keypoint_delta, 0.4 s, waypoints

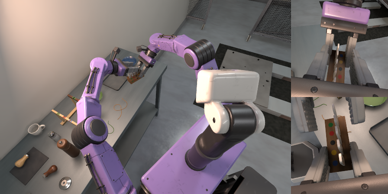R -57 672 650, -53 73 -42, -62 0 79, 39. L -81 605 635, 69 49 53, 60 0 -80, 40. Base. Camera 870, -2 82 58, 100 2 0

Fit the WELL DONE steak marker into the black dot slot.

R505585540521501493521501466 L467450430 B500500500
